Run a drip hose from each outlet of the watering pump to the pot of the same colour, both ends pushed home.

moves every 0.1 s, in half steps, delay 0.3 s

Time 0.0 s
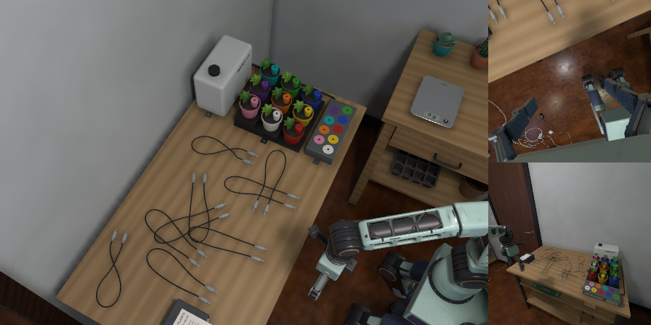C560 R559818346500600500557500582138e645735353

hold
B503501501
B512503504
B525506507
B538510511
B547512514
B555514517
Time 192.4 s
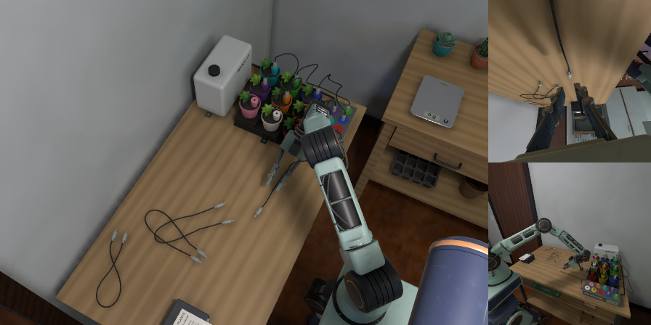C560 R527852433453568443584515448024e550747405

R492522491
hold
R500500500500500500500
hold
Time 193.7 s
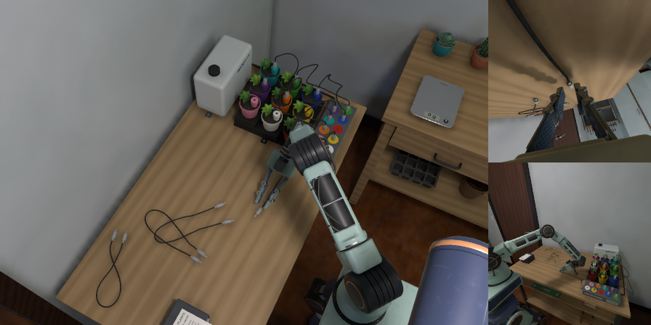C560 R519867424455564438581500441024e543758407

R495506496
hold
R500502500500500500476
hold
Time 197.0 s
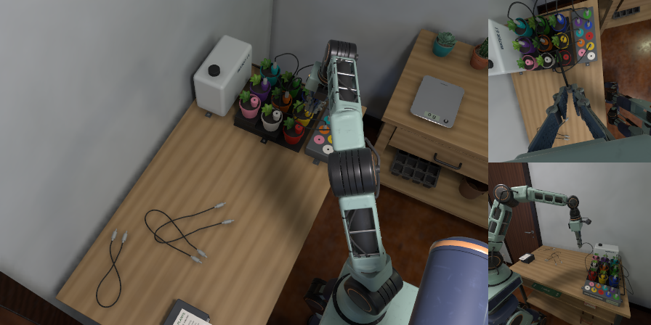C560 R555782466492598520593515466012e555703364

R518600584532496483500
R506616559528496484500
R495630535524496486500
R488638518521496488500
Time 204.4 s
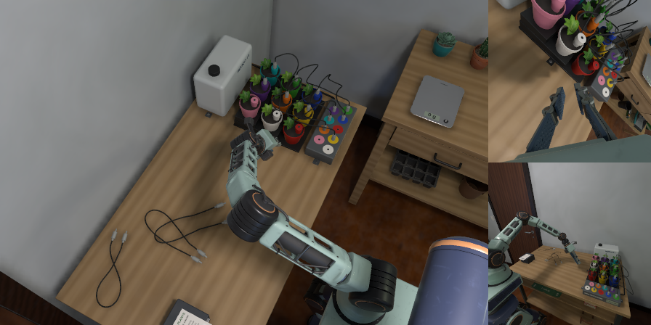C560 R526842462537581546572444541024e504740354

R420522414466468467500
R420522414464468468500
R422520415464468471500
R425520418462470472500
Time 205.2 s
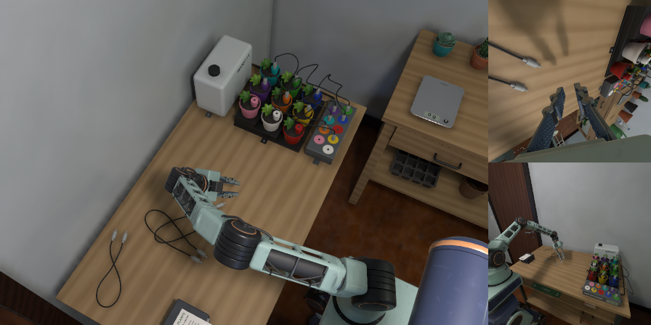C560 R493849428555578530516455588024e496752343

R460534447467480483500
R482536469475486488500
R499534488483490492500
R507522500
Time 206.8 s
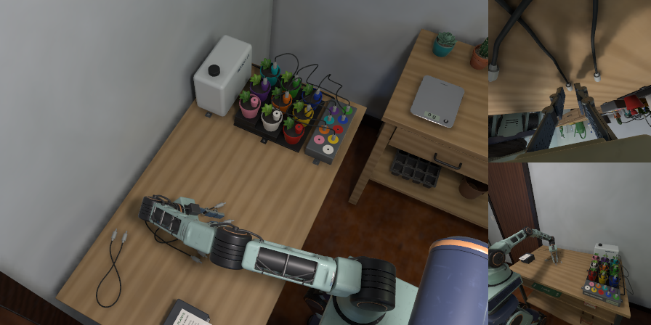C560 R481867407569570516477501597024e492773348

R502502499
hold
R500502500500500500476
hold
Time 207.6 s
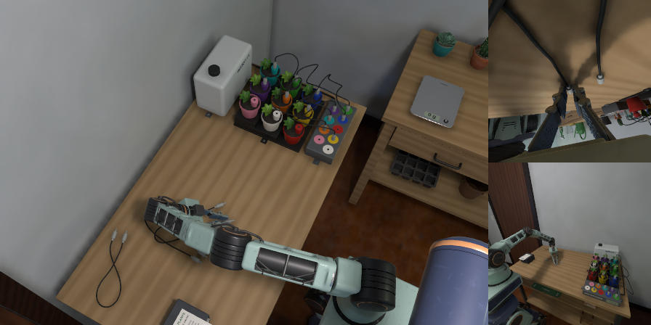C560 R484870407569570516477501597013e492773348

hold
hold
hold
hold
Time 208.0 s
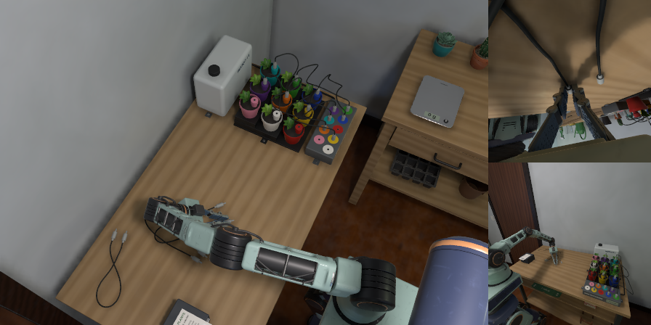C560 R484870407569570516477501597012e492773348

R496472501499500506500
R487442499497500514500
R471412493495502528500
R457398490494502538500
R446390488493502543500
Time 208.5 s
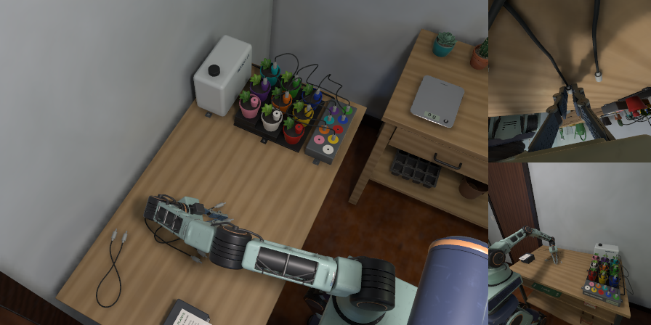C560 R483866407567572516477500597012e493771348

R446394488491502544500
R446398488490502546500e562394495
R446398488490502546500
R446396488491502547500
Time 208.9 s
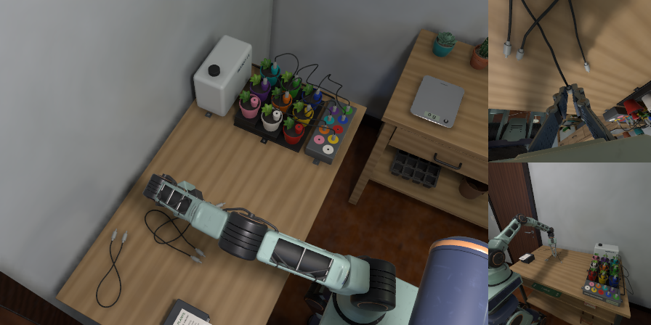C560 R474844405544589512478498598012e500744345

R448396491491502544500
R451394492491502544500
R454392490490502546500
R460390491490502543500
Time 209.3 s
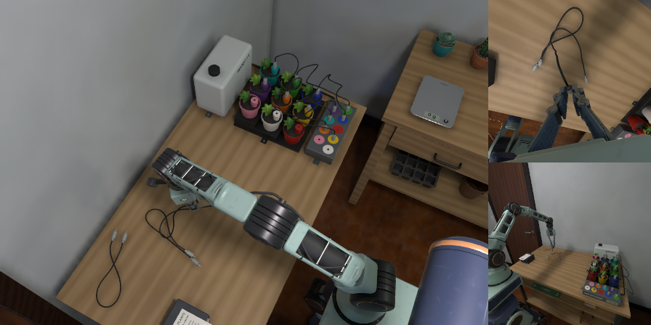C560 R462822403510599505481497598012e514723345

R461386492489502541500
R464386493491502540500e560464496
R468382495491502540500e558466493
R474384493491500537500
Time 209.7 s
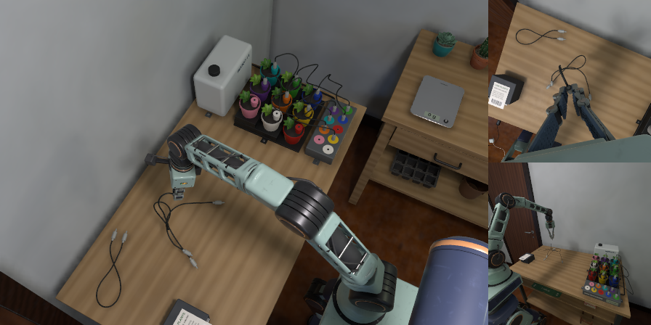C560 R454801401482598500483497598012e530709345

R473380496491500537500
R472380495491500537500
R474384493491502537500
R479406495493502529500
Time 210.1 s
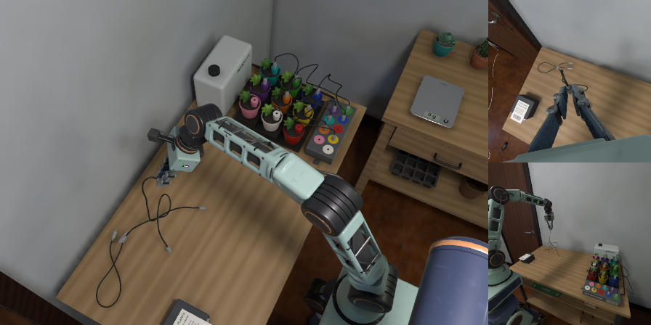C560 R446773400451587494485499599012e542702345

R486432497496500522500
R492466498
R497490499498500504500
hold
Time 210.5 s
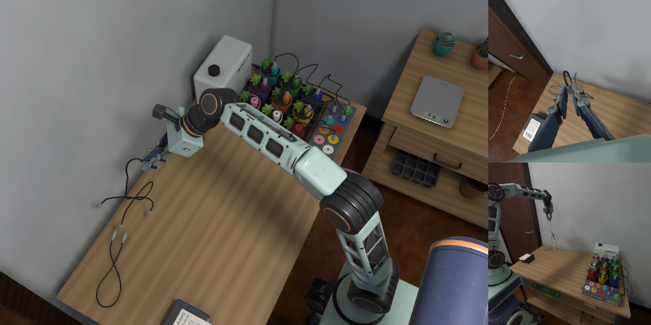C560 R441750399432573490486500599012e551698344

hold
hold
hold
R500502500
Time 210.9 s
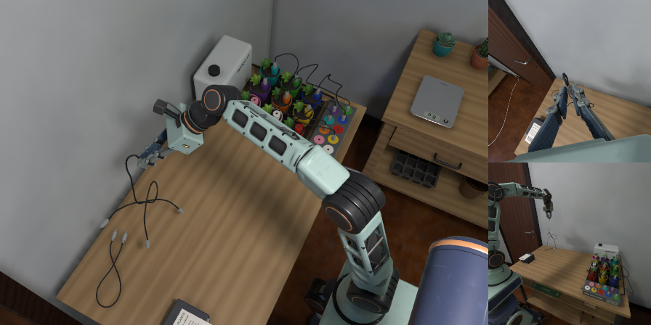C560 R440748398430570489486501599012e552698344

hold
hold
hold
hold
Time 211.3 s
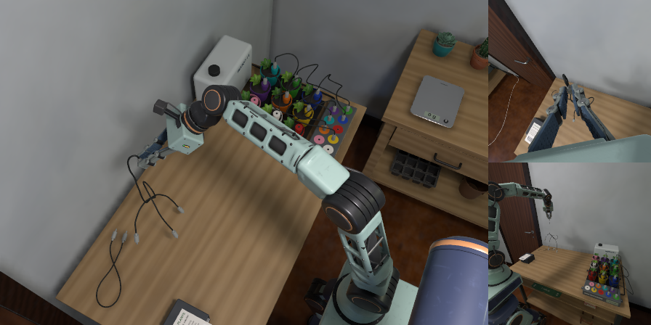C560 R440748398430571489486501599012e552698344

hold
hold
hold
hold
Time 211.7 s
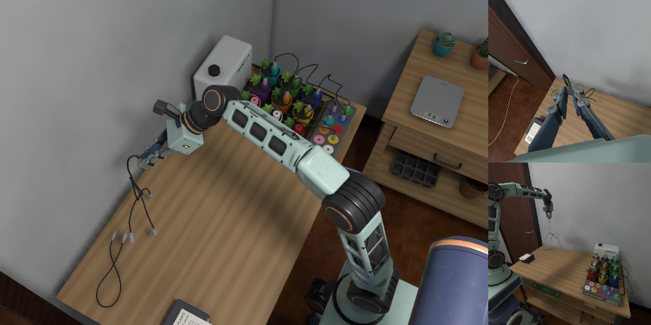C560 R440748398430571489486501599012e552698344

hold
hold
hold
hold
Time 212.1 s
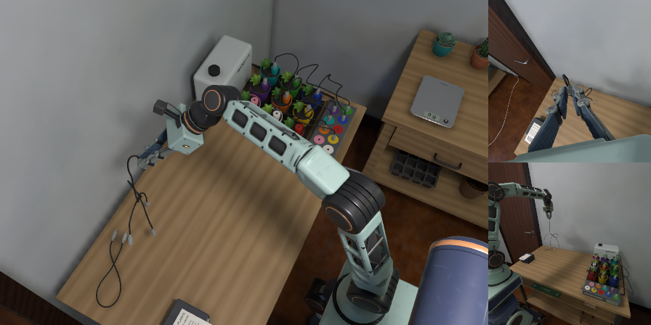C560 R440748398430571489486501599012e552698344

hold
hold
hold
hold
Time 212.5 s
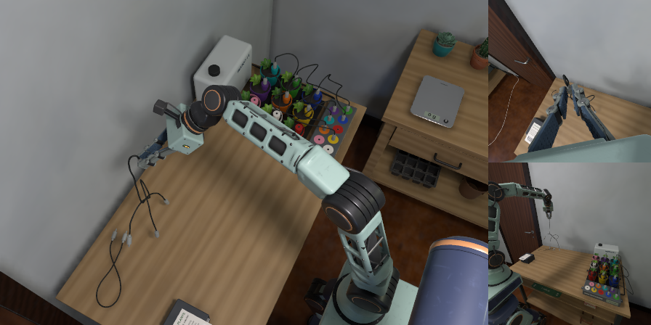C560 R440748398430571489486501599012e552698344

hold
hold
hold
hold
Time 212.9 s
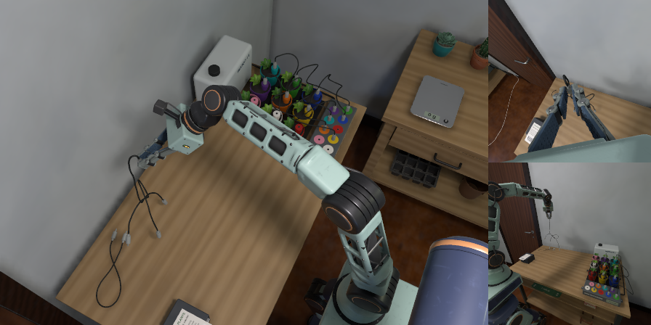C560 R440748398430571489486501599012e552698344

hold
hold
hold
hold
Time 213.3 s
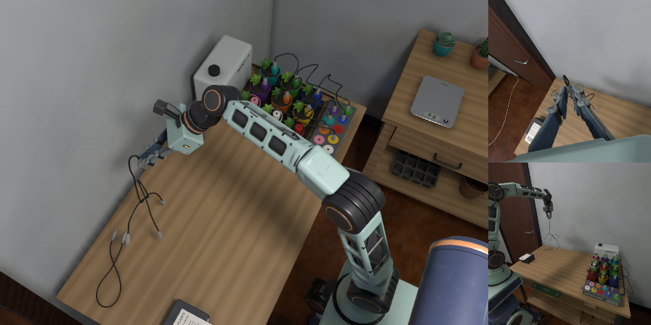C560 R440748398430571489486501599012e552698344

hold
hold
R525502505
R554504512
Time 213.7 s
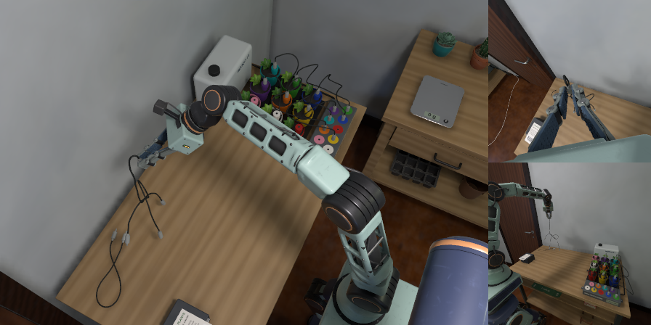C560 R440748398430571489486501599012e552698344

R582504517
R595506520
R596508517
R589508517
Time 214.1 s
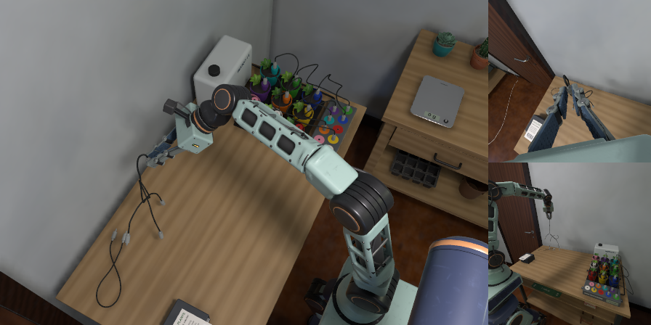C560 R448749400430570489486501599012e555697343

R570506515
R548512511
R525552505
R508570502
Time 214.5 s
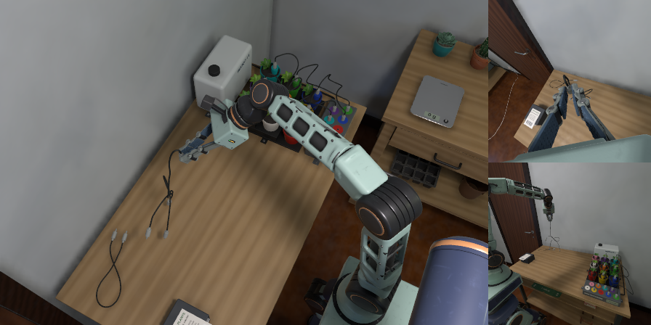C560 R468750403429570489486501599012e567694340

R498470501
R498370501
R503462498502500499500
R499604498
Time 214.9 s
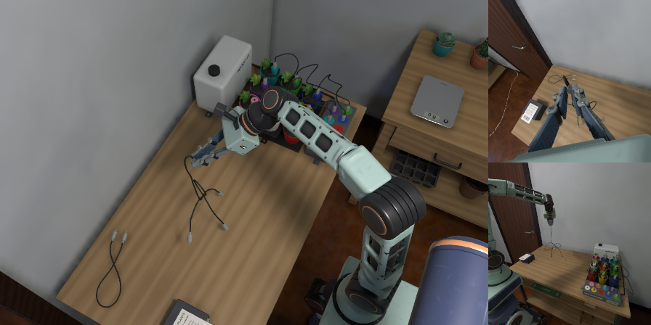C560 R472759404430570489485502599012e568693340

R495534503
R501396502
R507464496
R501608497
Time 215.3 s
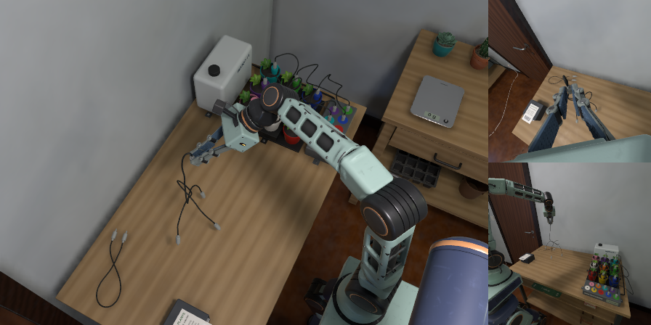C560 R472758404430570489485502599012e569693339

R494540502
R500386500
R508400494
R501502497
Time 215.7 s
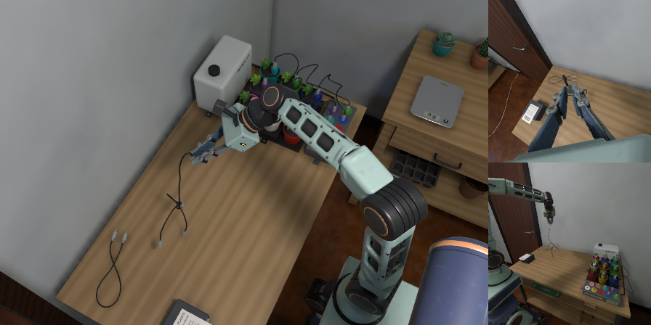C560 R472758405429570489485502599012e569693339

R494542502
hold
hold
R500500500
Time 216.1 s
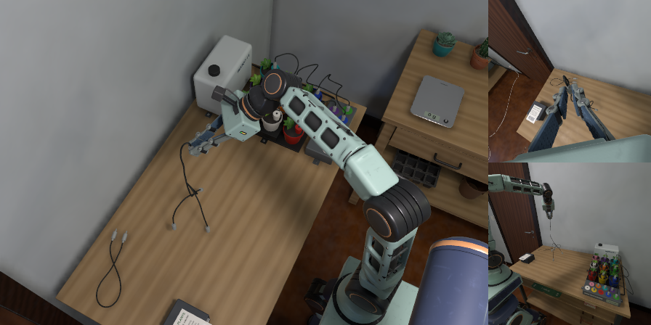C560 R472745404430570489486501599012e570693338

hold
hold
hold
hold
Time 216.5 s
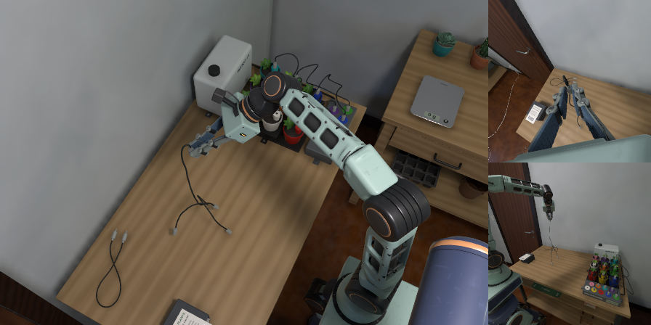C560 R472746404430570489486501599012e570693339

hold
hold
hold
hold
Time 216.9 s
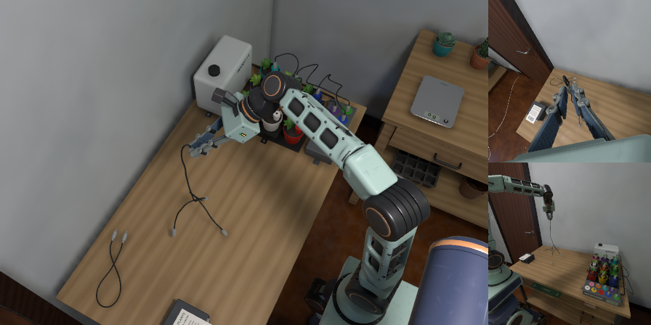C560 R472746404430570489486501599012e570693339

hold
hold
hold
hold
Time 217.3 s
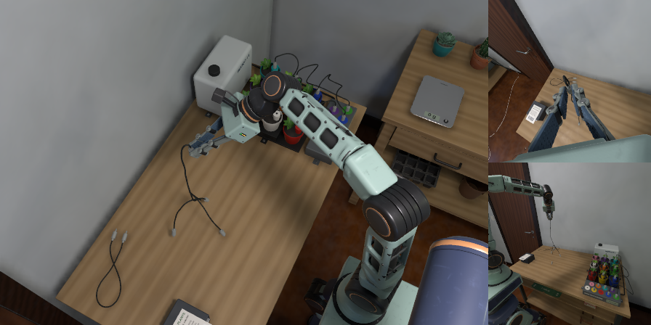C560 R472746404430570489486501599012e570693339

hold
hold
R500422500
R500366500
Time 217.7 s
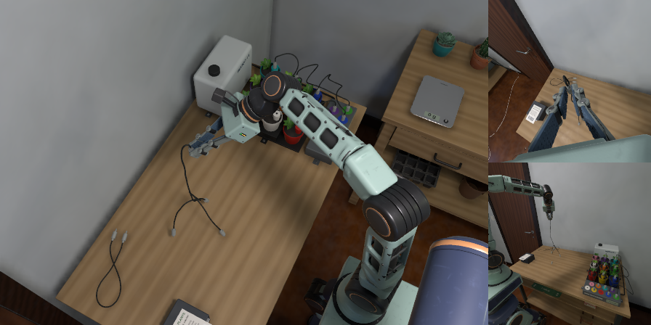C560 R472746404430570489486501599012e570693339

R503438498
R498534501
R497480502
R500380500
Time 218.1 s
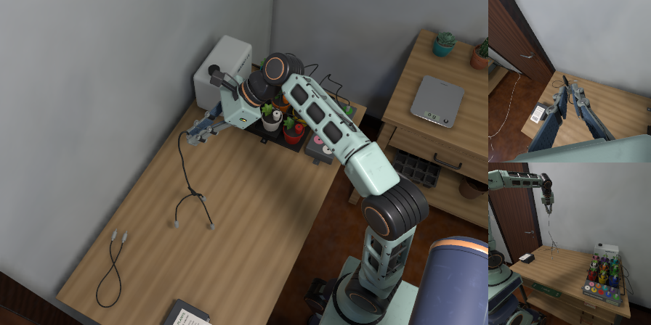C560 R473729404430571490486500599012e569693339

R505428497
R499530498
R496508501
R500408500
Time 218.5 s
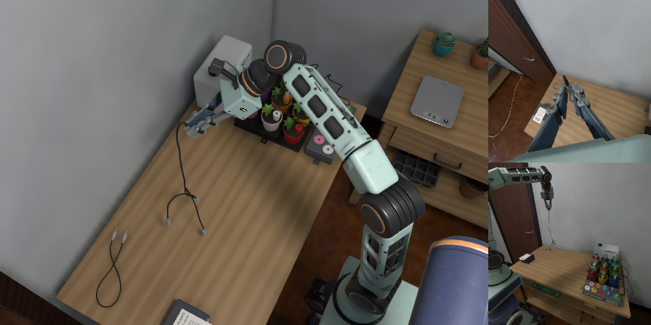C560 R473719404430571490486500599012e568694340

R503386498
R500482500
R498544501
R500486500
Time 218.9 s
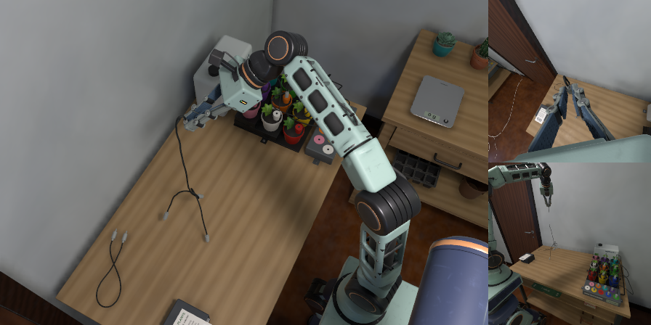C560 R473712404430571490486500599012e566694342

R500406500e458514531
R500420500e459516532
R496472498
hold
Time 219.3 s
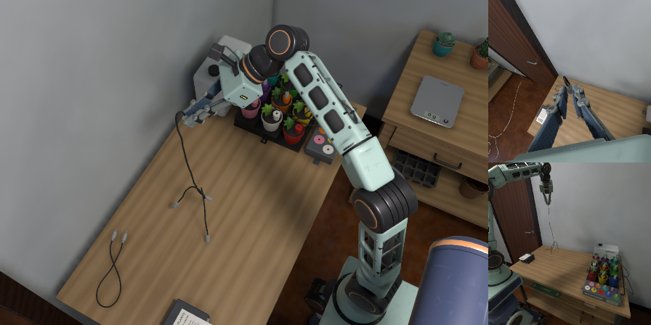C560 R473708405429570489486501599012e565694343

hold
hold
hold
hold
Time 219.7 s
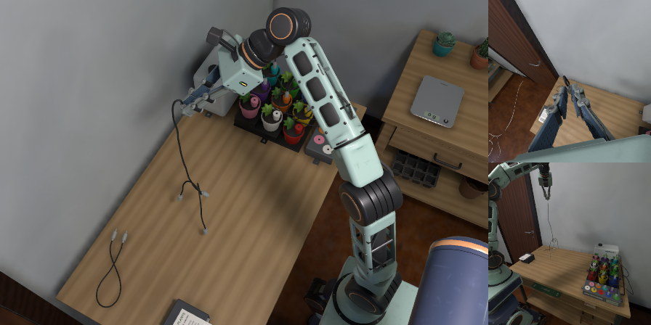C560 R473701404430570489486501599012e560696347

hold
hold
hold
hold
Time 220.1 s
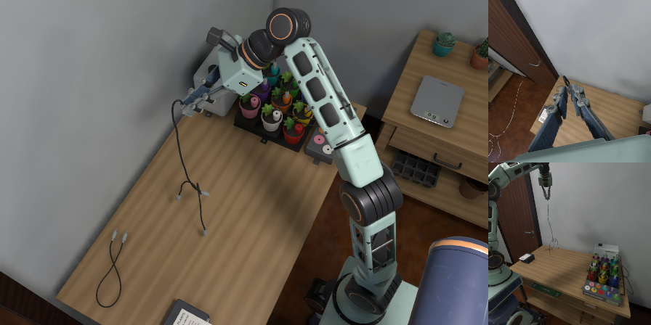C560 R472701404430570489486501599012e560696347

hold
hold
hold
hold
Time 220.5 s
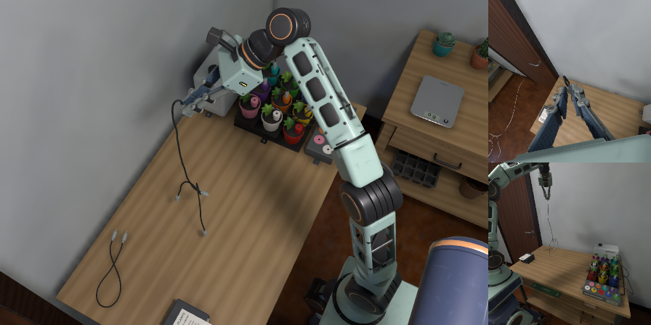C560 R472701404430570489486501599012e560696347

hold
hold
hold
R501518502
